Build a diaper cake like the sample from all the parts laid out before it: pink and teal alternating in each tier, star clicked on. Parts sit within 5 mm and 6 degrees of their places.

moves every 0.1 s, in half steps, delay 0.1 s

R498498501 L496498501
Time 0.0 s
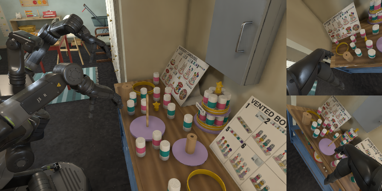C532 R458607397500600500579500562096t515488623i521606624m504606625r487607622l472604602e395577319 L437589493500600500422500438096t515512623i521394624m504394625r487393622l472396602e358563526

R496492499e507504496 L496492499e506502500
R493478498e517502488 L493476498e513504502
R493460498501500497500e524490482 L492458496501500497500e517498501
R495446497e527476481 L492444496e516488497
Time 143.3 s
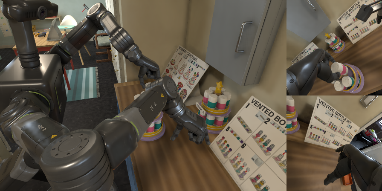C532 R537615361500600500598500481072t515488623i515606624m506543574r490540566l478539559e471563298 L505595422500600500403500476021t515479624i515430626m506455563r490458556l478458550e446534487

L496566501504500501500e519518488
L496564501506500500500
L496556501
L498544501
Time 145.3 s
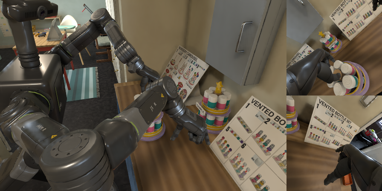C532 R537615361500600500598500481072t515488623i515606624m506543574r490540566l478539559e471563298 L507607431499600503400499496027t515482624i515424626m506457572r490459562l478460556e445542499

L514490569498542501500m500500501r500500502
L514490569498540501500r500500502l500500502e463530568
L514488571498540501500
L512488572500542500500
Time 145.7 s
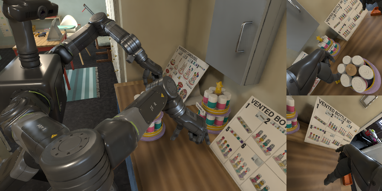C532 R537615361500600500598500481072t515488623i515606624m506543574r490540566l478539559e471563298 L510606444500600503403499523027t515482624i515424626m506457574r490459565l478461558e437548513

L512490570500542500500l501500501
L514490569500542500500r500501501
L514490569498540501500
L514490569498540501500
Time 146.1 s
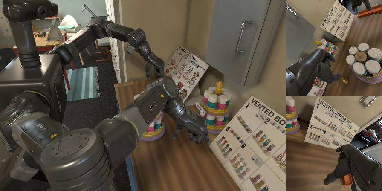C532 R537615361500600500598500481072t515488623i515606624m506543574r490540566l478539559e471563298 L513604458500600503413499550027t515482624i515424626m506457574r490460566l479461560e433557522

L512494565500542500500
L513502559500542500500e501528508
L508516546500542500500e507528502
L506530532500542500500
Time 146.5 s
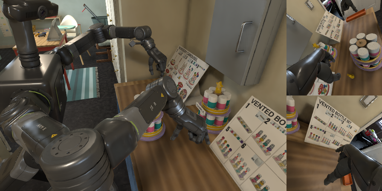C532 R537615361500600500598500481072t515488623i515606624m506543574r490540566l478539559e471563298 L515604470500600501430499571027t515482624i515424626m506457574r490460566l479461560e432563524

L501550516500542500500
L500562506500540500500
L498568501500540500500
L498568501498542501500
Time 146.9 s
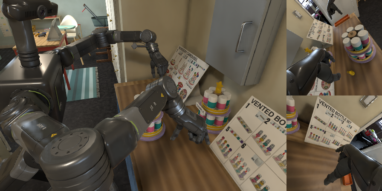C532 R537615361500600500598500481072t515488623i515606624m506543574r490540566l478539559e471563298 L516612473500600501449499586027t515482624i515424626m506457574r490460566l479461560e435570524

L496568501498542501500
L498568501500540500500e530538476
L498566501500540500500e529534474
L498560501500536500500e531532471
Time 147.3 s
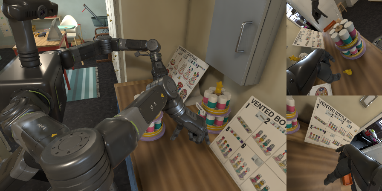C532 R537615361500600500598500481072t515488623i515606624m506543574r490540566l478539559e471563298 L516628473500600500479500598027t515482624i515424626m506457574r490460566l479461560e441580519

L497548499500528500500e522528478
L497530499500520500500e515518482
R496498501 L496516501e510510491
L498504501500504500500
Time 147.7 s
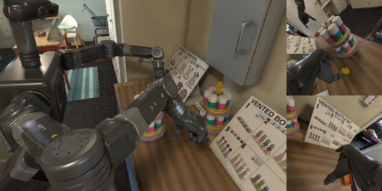C532 R537615361500600500598500481072t515488623i515606624m506543574r490540566l478539559e471563298 L516637473500600500496500600027t515482624i515424626m506457574r490460566l479461560e445584516

hold
L498498501
hold
Lt500501500i500499500m500500501
Lt500507501i501492501m499500509
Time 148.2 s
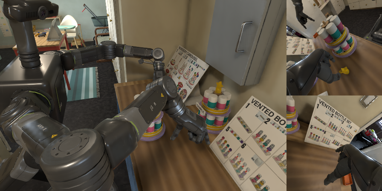C532 R537615361500600500598500481072t515488623i515606624m506543574r490540566l478539559e471563298 L516637473500600500497500600027t515482624i515424626m506457574r490460566l479461560e445584516

Lt500518501i504482501m498487534
Lt500525499i507476499m498459547
Lt500522498i505480498m499445540
Lt500514497i505488497m502455517
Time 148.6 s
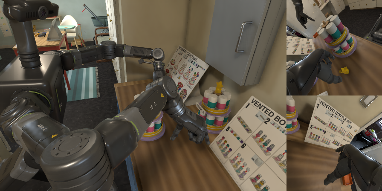C532 R537615361500600500598500481072t515488623i515606624m506543574r490540566l478539559e471563298 L516637473500600500497500600070t515503625i520402626m504433617r490460566l479461560e445584516

Lt500506499m502473503
Lm502487499
Li501497499
Lt500493502i501503500m500508500
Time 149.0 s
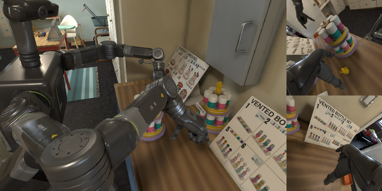C532 R537615361500600500598500481072t515488623i515606624m506543574r490540566l478539559e471563298 L516637473500600500497500600096t515512623i523398625m506395626r490460566l479461560e445584516

L498502501t500487501i501509500m500512500
L498506501t500485501i500509500m500511500
L498508501t500489500i500506499m500511500
L498506501t500490500i500507499m500512500
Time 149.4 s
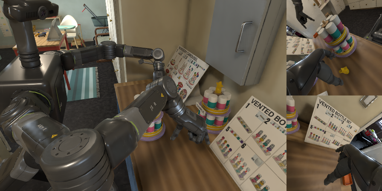C532 R537615361500600500598500481072t515488623i515606624m506543574r490540566l478539559e471563298 L516638473500600500497500600079t515500625i524407626m506405625r490460566l479461560e445585516

L498504501t500488500i500510500m500512500
L497504499t500489500i500510500m500512500
L497506499t500490500i500511500m500512500
L496506501t500491500i500511500m500513500
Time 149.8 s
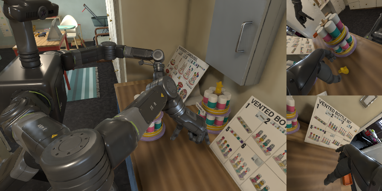C532 R537615361500600500598500481072t515488623i515606624m506543574r490540566l478539559e471563298 L516639473500600500497500600050t515486625i524418626m506422626r490460566l479461560e445586516

L496506501t500491500i500512500m500506500
L498506501t500492500i500506500m500505500
L498506501t500496500i500505500
L498506501t500499499i500503499m500502499
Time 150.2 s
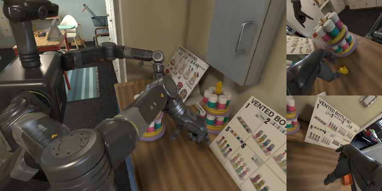C532 R537615361500600500598500481072t515488623i515606624m506543574r490540566l478539559e471563298 L516641473500600500497500600031t515476625i524430626m506431626r490460566l479461560e445586516

L498506501t501495499i500505499m500504499r500499499l500500499
L498506501t500499500i500501500m500500499r500499500l500501500
L498506501m500499500
L498504501
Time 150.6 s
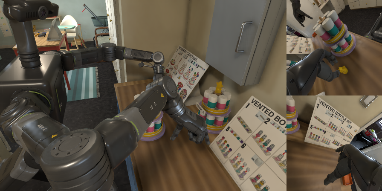C532 R537615361500600500598500481072t515488623i515606624m506543574r490540566l478539559e471563298 L516643473500600500497500600024t515473624i524434625m506434625r490459566l479461559e445587515

L497504499
L497506499
L496506501
L496506501
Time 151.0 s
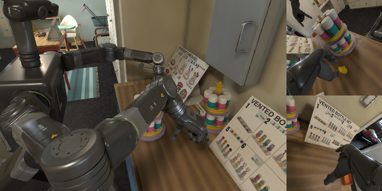C532 R537615361500600500598500481072t515488623i515606624m506543574r490540566l478539559e471563298 L516644473500600500497500600026t515474625i524433626m506432625r490459566l479461560e445588515

L498506501
L498516501
L498530501
L496540501t500495500i500506500m500504501
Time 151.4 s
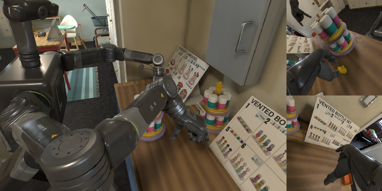C532 R537615361500600500598500481072t515488623i515606624m506543574r490540566l478539559e471563298 L516647473500600500497500600026t515474625i524433626m506432625r490459566l479461560e445590515

L498542501e502516493
L498532501t500495500i500506500m500505500
Lt500495500i500506500m500506500
L497502499t500495500i500506500m500506500
